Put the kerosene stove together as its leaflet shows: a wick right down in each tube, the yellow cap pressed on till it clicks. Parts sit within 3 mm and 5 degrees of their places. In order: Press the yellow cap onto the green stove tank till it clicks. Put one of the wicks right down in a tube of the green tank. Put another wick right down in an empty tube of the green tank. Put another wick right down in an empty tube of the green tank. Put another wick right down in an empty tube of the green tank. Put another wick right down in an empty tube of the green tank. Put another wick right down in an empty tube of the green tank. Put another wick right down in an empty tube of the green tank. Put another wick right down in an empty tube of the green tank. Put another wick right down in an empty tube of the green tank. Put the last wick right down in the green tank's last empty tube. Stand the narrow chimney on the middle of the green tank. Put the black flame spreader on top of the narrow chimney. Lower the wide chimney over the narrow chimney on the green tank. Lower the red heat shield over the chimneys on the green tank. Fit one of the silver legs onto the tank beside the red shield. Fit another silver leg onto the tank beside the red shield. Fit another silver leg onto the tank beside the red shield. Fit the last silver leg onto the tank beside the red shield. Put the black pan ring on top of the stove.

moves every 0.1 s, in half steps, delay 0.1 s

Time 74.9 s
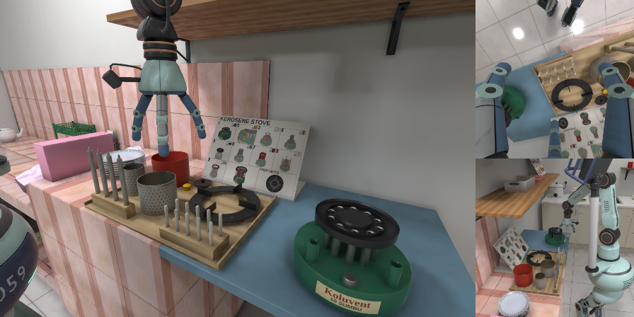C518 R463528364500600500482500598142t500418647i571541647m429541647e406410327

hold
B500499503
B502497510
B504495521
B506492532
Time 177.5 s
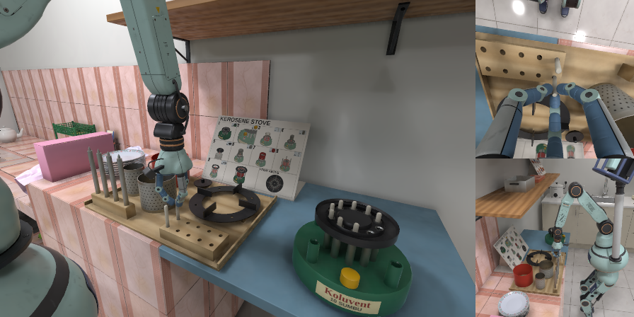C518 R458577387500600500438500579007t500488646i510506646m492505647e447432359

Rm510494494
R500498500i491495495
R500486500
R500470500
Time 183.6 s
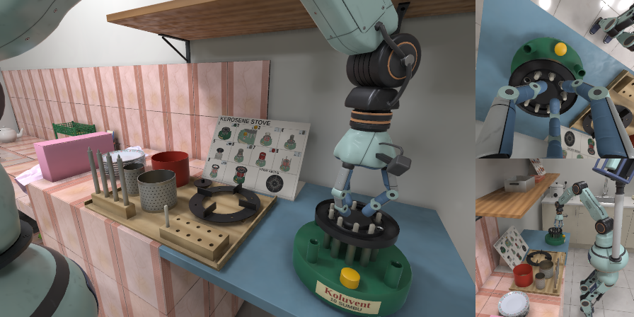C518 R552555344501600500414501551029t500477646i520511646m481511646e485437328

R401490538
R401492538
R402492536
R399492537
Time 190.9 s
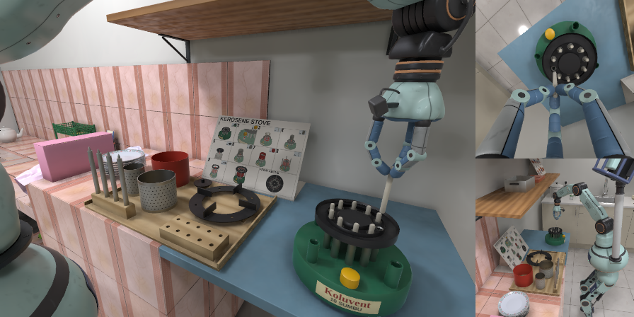C518 R570536343500600500502500600004t500491646i509505646m490505646e490441325

R501522498
R501544496
R502548497
R501542498
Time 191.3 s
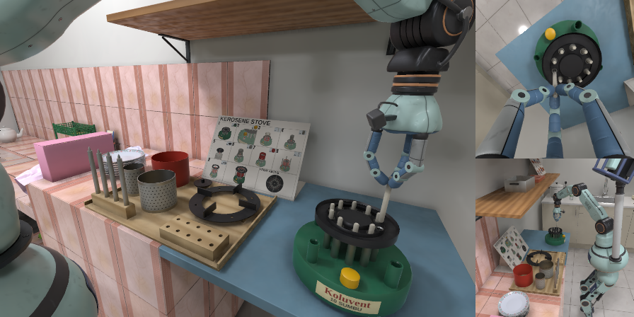C518 R570542343500600500502500600004t500491646i509505646m490505646e491443325

R500546500
R500556500
R500562500
R500562500
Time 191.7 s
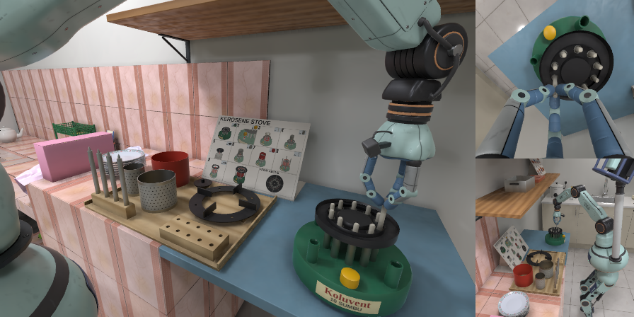C518 R570553342500600500502500600004t500491646i509505646m490505646e494447326

R500550500
R498536499
R500518500
R500506500
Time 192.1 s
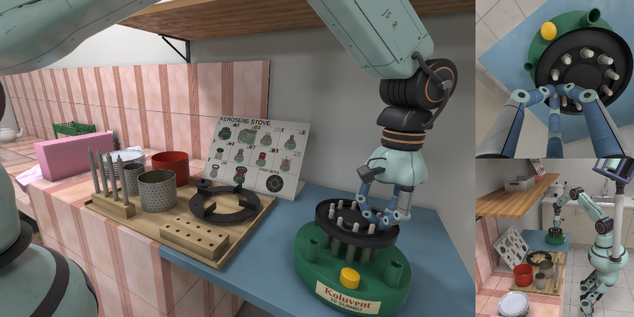C518 R570563342500600500502500600004t500491646i509505646m491505646e498452327

hold
hold
R500500500
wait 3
Rt500505498i493498497m506497497
Rt500501500i499500500m501499500
R500502500t500498500i502501500m499501500
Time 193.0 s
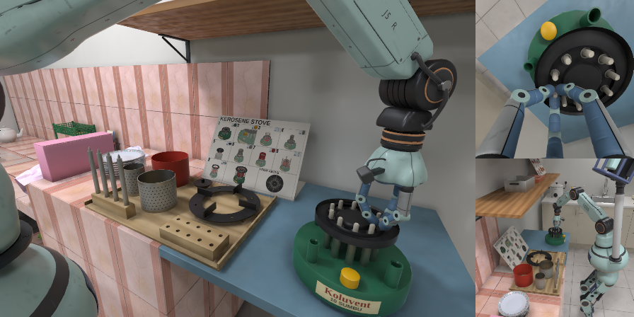C518 R570563342500600500502500600004t500491646i509505646m490505646e498452327

Rt500496500i503502500m497502500
Rt500491500i506504500m493504500
Rt500478500i518511500m480511500
Rt500462499i526515500m467519499
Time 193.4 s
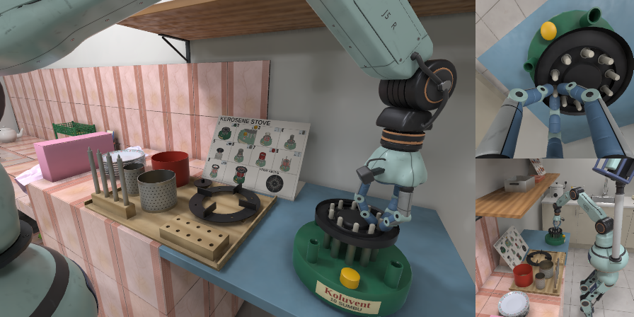C518 R569563342500600500502500600011t500488646i512507646m488507646e498452327

Rt500466500i537521499m459524496
R500502500t500479500i536520498m476514498
Ri528516496m492504500
Rt500498500i518510496m503498502
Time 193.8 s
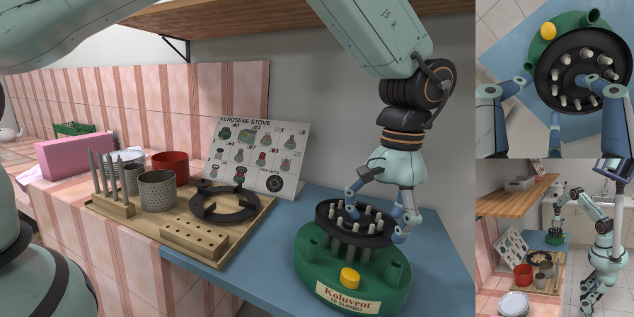C518 R569563342500600500502500600090t500449646i544525645m451529644e498452327

Ri503502500m505497502
Rt500501500i490494503m504498501
Ri486492504
hold
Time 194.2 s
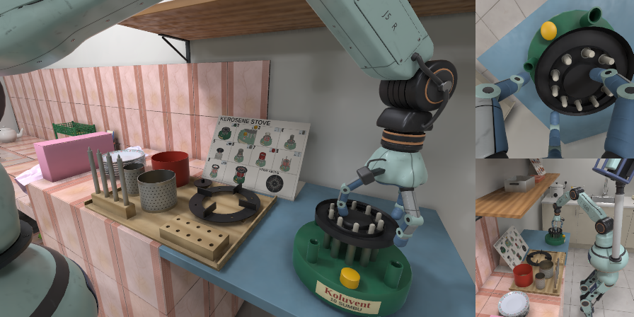C518 R570563342500600500502500600098t500448646i556532644m453527646e498452327

Ri491495502
R501504498500500500500i493496501
R501504498i493496501
R501498498i493496501
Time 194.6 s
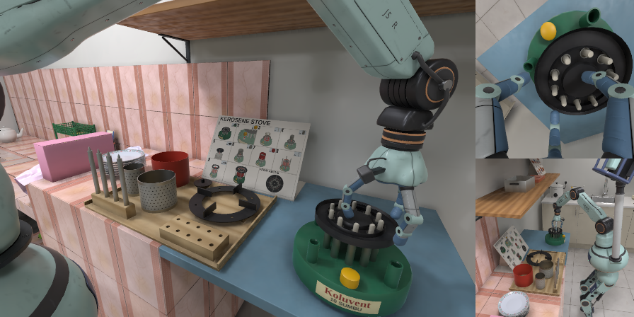C518 R569563342500600500502500600090t500448646i548528646m455526646e498452327

R500484500i493496501
R499472502i497498500
R495468504i502501499
R485472509
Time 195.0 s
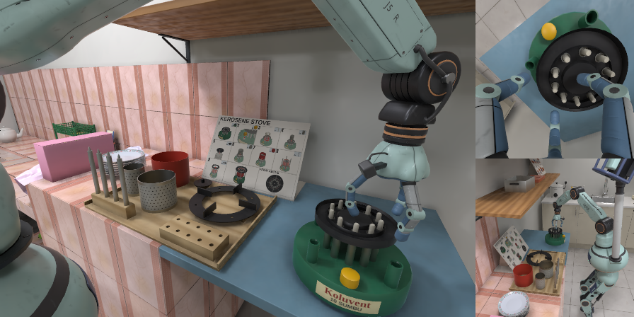C518 R569560342500600500502500600085t500448646i541524647m455526646e497451327

R467484521i503502500
R446492534500502500500
R427492545
R414490554500502500500
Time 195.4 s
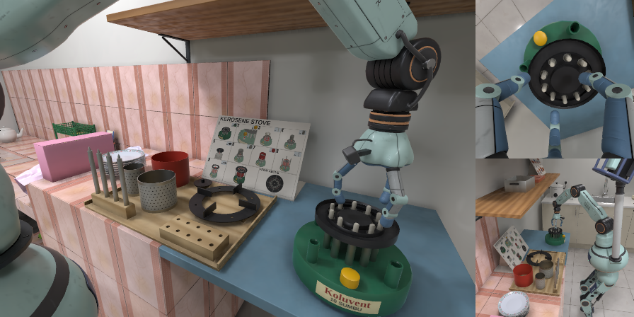C518 R562556347500600500502500600087t500448646i544526647m455526646e491444329

R408492556
R408492556501504503500
R407492558501504503500
R409492558502504501500
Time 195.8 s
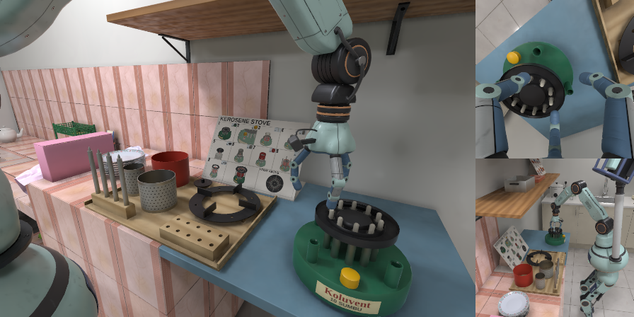C518 R542553359501600500504500600088t500448646i545526647m455526646e479435334

R409492558
R408494556499504502500
R409494558499504502500
R410494556501504503500
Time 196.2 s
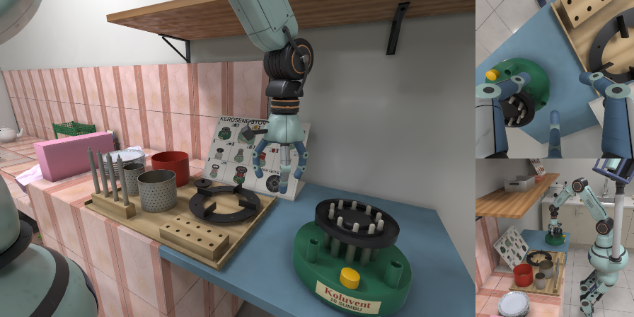C518 R522552371501600500507500600088t500448646i545526647m455526646e468428338

R408496556
R409496558502504501500
R409496558502504501500
R409496558501504503500
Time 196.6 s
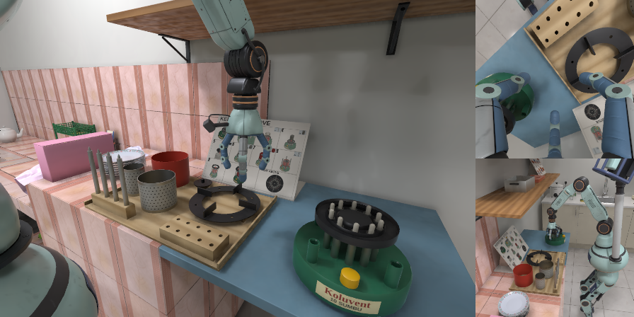C518 R501551384501600500510500599088t500448646i545526647m455526646e458425342

R408496559501504503500
R408496559502504501500
R409496558502504501500
R409498558501504503500
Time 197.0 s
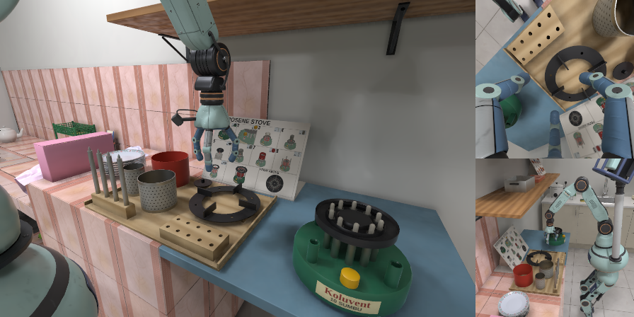C518 R481550397501600500513500599088t500448646i545526647m455526646e449423346

R409500558501504503500
R408500556501504503500
R409500558502504501500
R408502559502504501500
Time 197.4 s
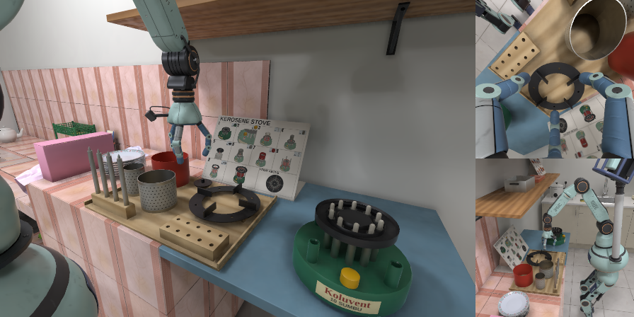C518 R460550409500600500517500599088t500448646i545526647m455526646e441424351

R407504558
R410506556501504503500
R409508558
R408508556502502501500
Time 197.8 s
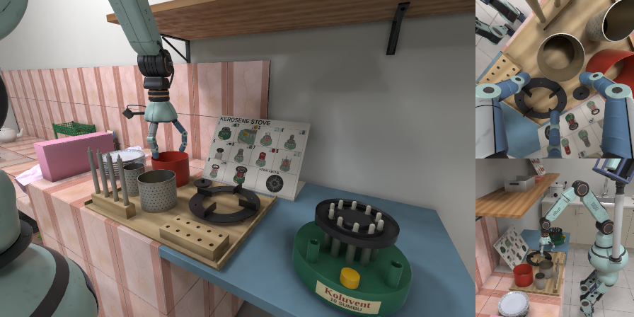C518 R440550422500600500520500598088t500448646i545526647m455526646e433428358

R408508556502504501500
R410510556
R410512556
R420512548500502500500
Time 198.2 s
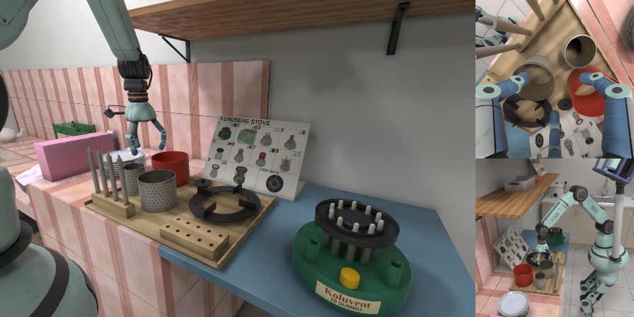C518 R419552434500600500522500598088t500448646i545526647m455526646e424434367

R439514539
R460518524
R483524511
R498526503
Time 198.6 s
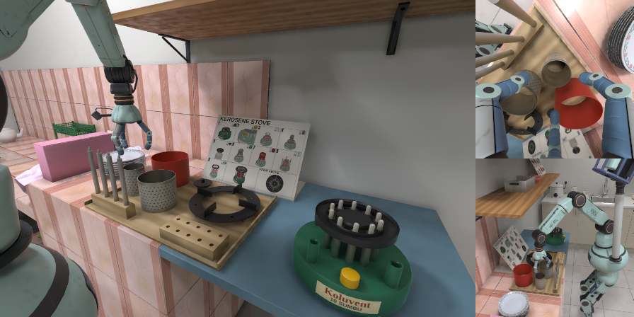C518 R405556443501600500523500597088t500448646i545526647m455526646e417441373

R502518501
R500508500
hold
hold
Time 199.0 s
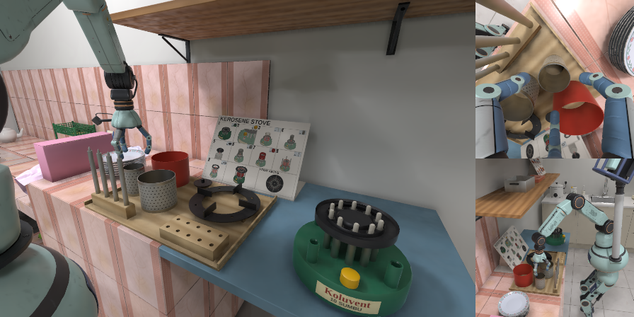C518 R405560443500600500523500597088t500448646i545526647m455526646e416443375

hold
R501518498
R501538498
R502556501
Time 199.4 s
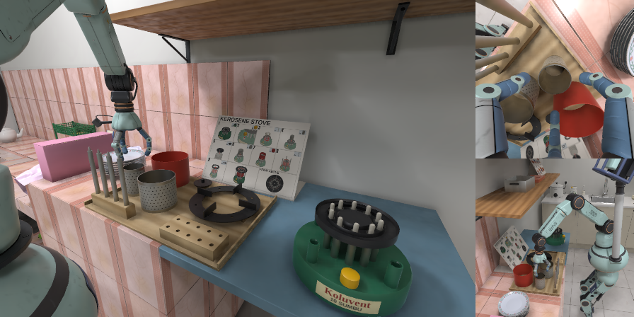C518 R405563443500600500523500597088t500448646i545526647m455526646e416444375

R501566503
R499560502502502501500
R500546500
R501526498
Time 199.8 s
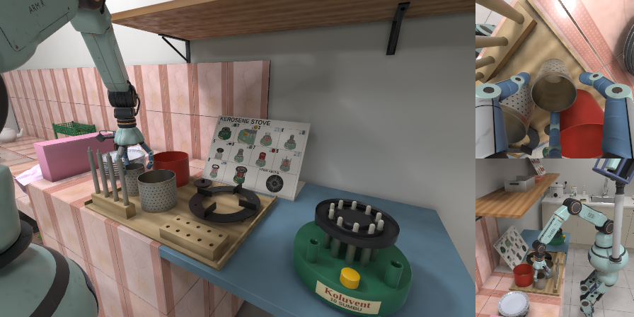C518 R405576443500600500524500597088t500448646i545526647m455526646e416451380

R500512500
hold
hold
hold
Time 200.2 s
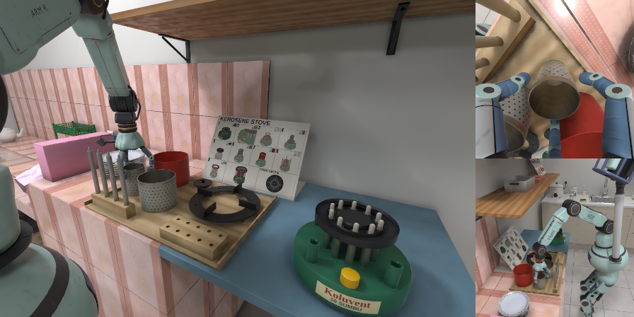C518 R405578443500600501524500597088t500448646i545526647m455526646e416454382

Rt500505500i496497500m504497500
hold
Rt500505500i496497500m504497500
Rt500505500i496498500m504498500
Rt500505500i496498500m504498500
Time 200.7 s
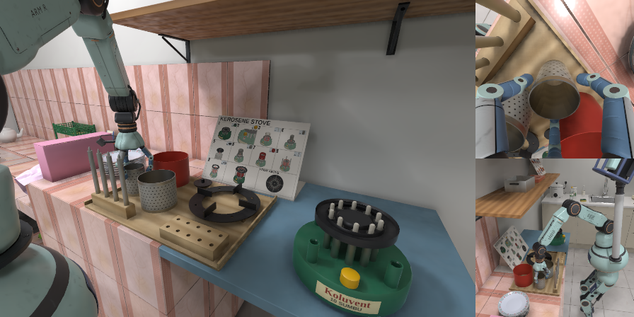C518 R405578443500600501524499597078t500454646i541523647m459523646e416453382

Rt500505500i496498500m504498500
Rt500505500i496498500m504498500
Rt500499500i495497500m500500501
Rt500503499i495497499m504497499
Rt500511498i486492497m515491497
Rt500520495i478487492m525486492
Rt500521494i475486491m527485491
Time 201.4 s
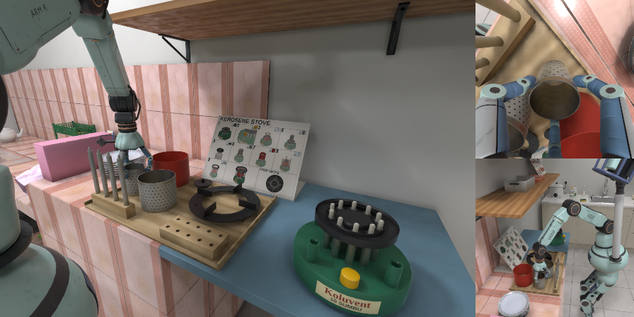C518 R405578443500600501524499597068t500459646i536520647m463521647e416453382

Rm526485491
hold
Rt500520495
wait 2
R500484500
R501466498
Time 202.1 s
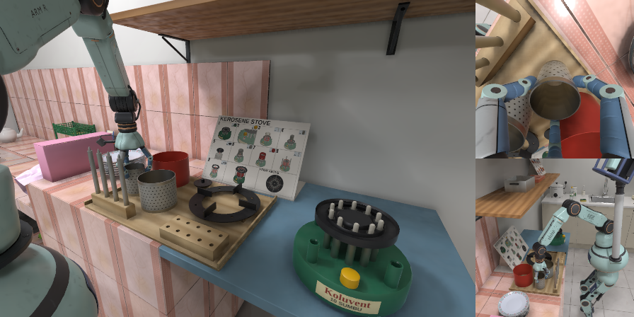C518 R405578443500600501524500597066t500460646i535520646m463522646e416453382

R502442497
R508422496
R515416491
R523420487
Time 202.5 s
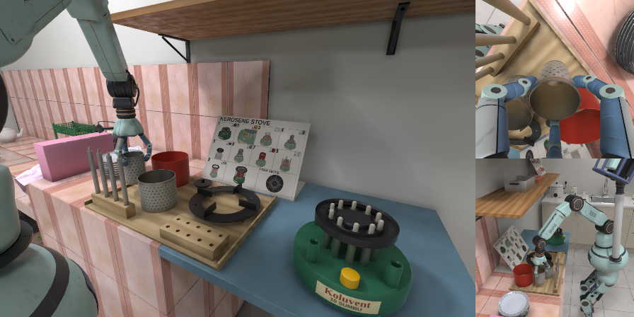C518 R406564442500600501524499597066t500460646i535520646m463522646e417446377

R532430480m525483491
R543438475
R551450469
R559460465
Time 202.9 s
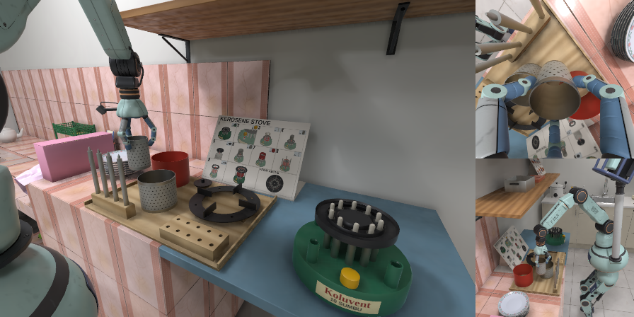C518 R414549438500600501523499597066t500460646i535520646m463521646e421435368

R570472460
R580484455
R586496449
R590504447498500499500
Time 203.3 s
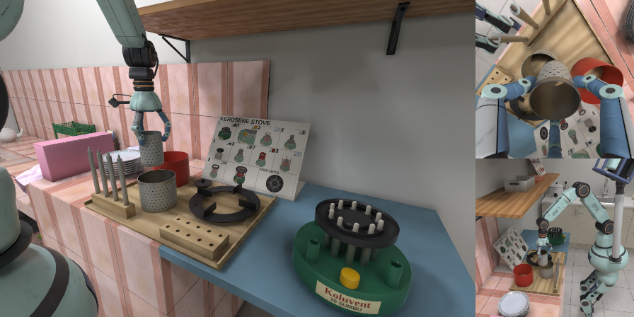C518 R431544428499600501523499597066t500460646i535520646m463521646e428428359

R593508446
R593508446
R593508446
R593506446
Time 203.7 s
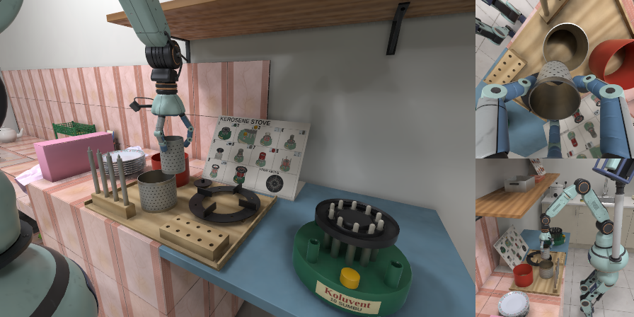C518 R451545417499600501523499597066t500460646i535520646m463521646e436424353

R591504445498500499500
R594502445
R594498445
R593492446
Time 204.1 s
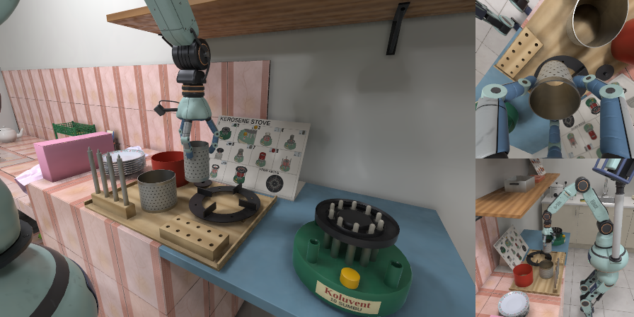C518 R472546404499600501523500597066t500460646i535520646m463521646e444423348

R590486447
R590480447
R590478447
R593478446
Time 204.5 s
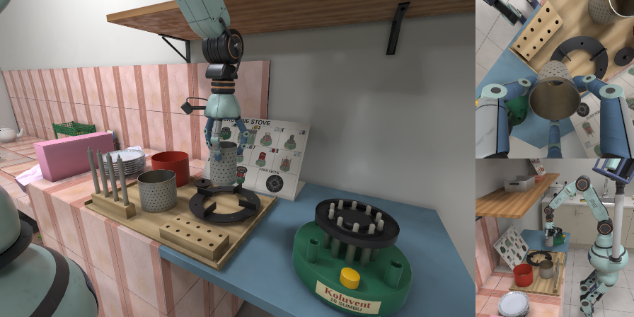C518 R492543393499600501523500597066t500460646i535520646m463521646e451422342

R594482445
R593486446
R591490445
R591492445497500498500
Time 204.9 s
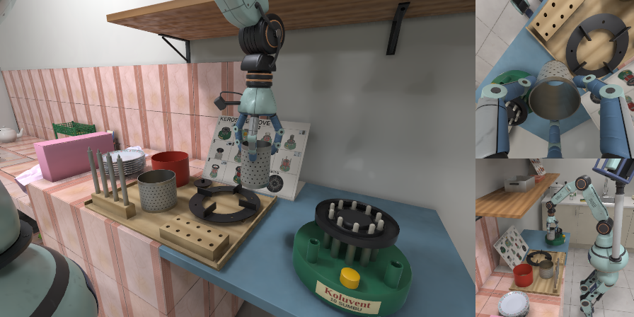C518 R513539381499600501523500597066t500460646i535520646m463521646e458423338

R592492444
R591496445
R592496444
R592496444
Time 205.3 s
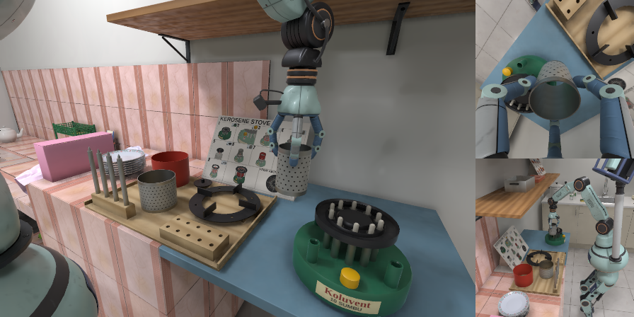C518 R534538368499600500523501597066t500460646i535520646m463521646e468426335

R592494444
R590496447
R577496452
R564498461
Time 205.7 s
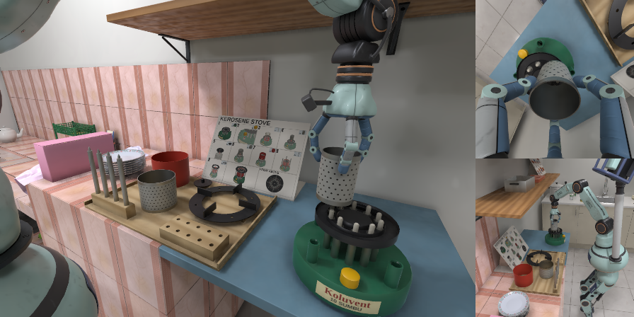C518 R554537356499600500523501597066t500460646i535520646m463521646e479433331

R541500474
R519504489
R507504497
R500506500
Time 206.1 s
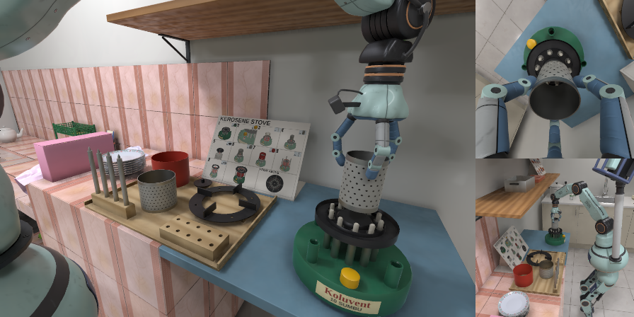C518 R562537351499600500523501597066t500460646i535520646m463521646e485438329

R500504500
R500502500
hold
hold
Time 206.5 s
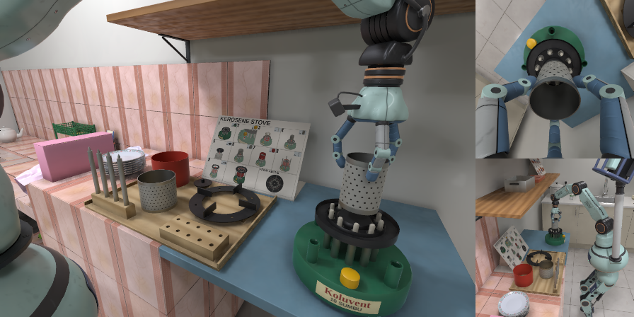C518 R562538351500600499523501597066t500460646i535520646m463521646e486438329

hold
R497510498
R496520495502500501500
R496526495
R498528499
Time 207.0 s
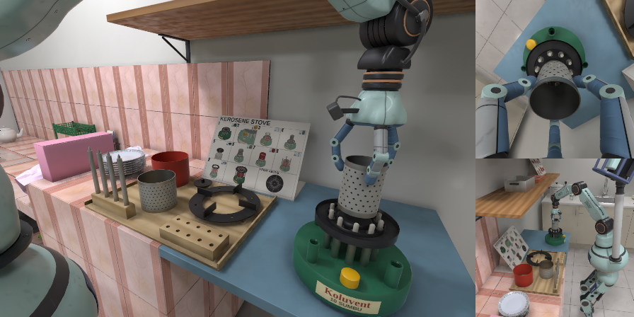C518 R561540351499600500523500597066t500460646i535520646m463521646e486439329

R500526500
R500520500
R500512500
R500506500
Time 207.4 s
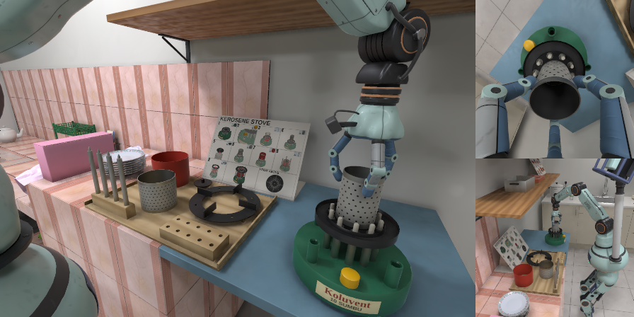C518 R561546351499600500523500597066t500460646i535520646m463521646e488441329

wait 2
Rt500510498i488493497m514492497
Rt500499500i500500501m500500501
R500498500t500498500i502501500m498501500
R500494500t500496500i503502500m497502500
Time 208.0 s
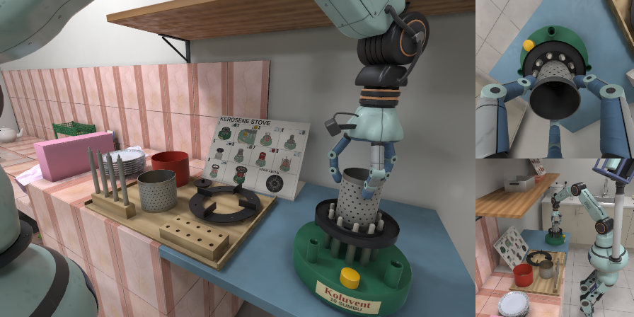C518 R561546351499600500523500597069t500458646i536521647m462522647e488441329

R500482500t500490500i509505499m492505499
R500468500t500488500i511506500m490506500
R500464500t500492500i508505500m494504500
R500466500i504502500
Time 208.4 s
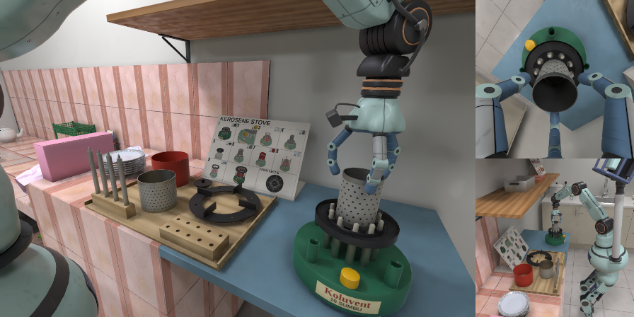C518 R561541351499600500523500597090t500447646i545526647m453527647e487439329

R500480500
R500494500
hold
R500500500
R500498500t500506500i495497500m505497500
R498486503500498500500t500512500i489494500m510494500
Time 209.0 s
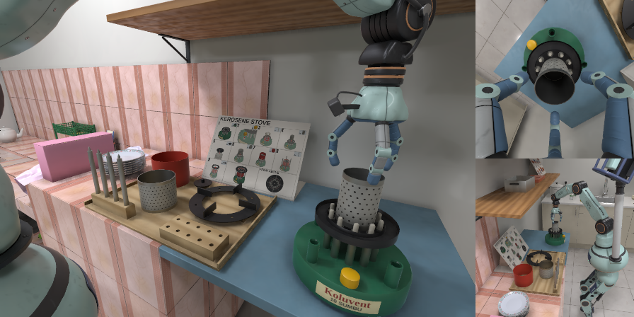C518 R561538351499600500523500597093t500446646i547527647m453528647e485438329

R492474509500496500500t500512500m510494500
R475478527500492500500t500512500i490494500m510494500
R458490549500490500500t500511500i490494500m510494500
R444502566500486500500t500512500i490494500m510494500
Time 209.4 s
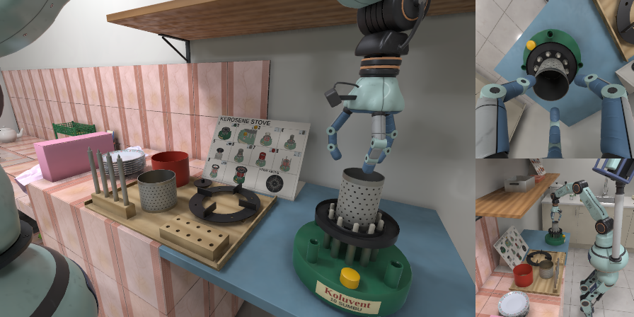C518 R558534354499600500520500598068t500459646i537521647m463522647e483435329

R434512579500482500500t500504500i493496500
R428516584500480500500t500505499i493496498m507496498
R429518582500478500500t500503500i496498500m504498500
R429522582502476501500t500506499i493496498m507496498
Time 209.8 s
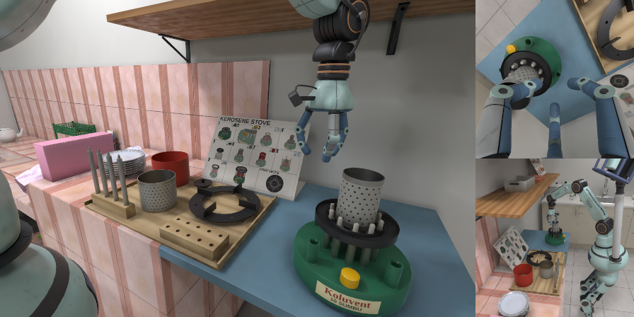C518 R544536370500600500507500600046t500469646i527515646m473516646e475432336

R429524582502476501500t500512496i485492494m515491494
R430524581500476500500t500502499i497498499m503498499
R430528581500474500500t500496502i505503503m495503503
R430532581502474501500m492505504
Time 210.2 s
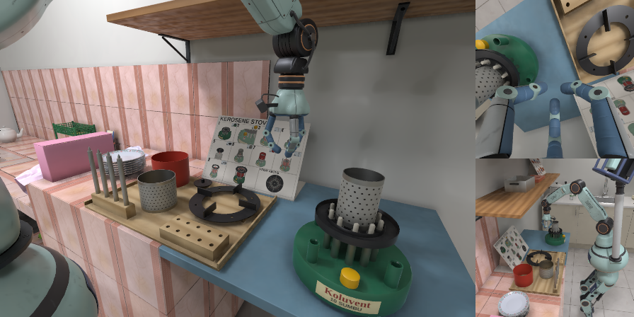C518 R528541388500600499489501599023t500479644i516509643m484509643e469432344

R430534581502474501500i505503502
R433534580502472501500
R431536579502472501500
R432536577500474500500
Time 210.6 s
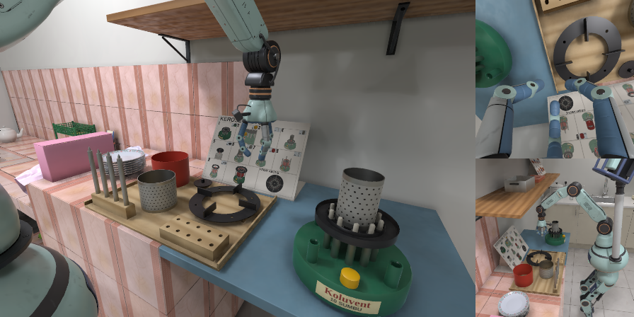C518 R513548406500600500468500595039t500472647i524514647m476514647e464436353

R433536580500474500500
R433536580502474501500
R430536581502474501500
R430534581503476499500
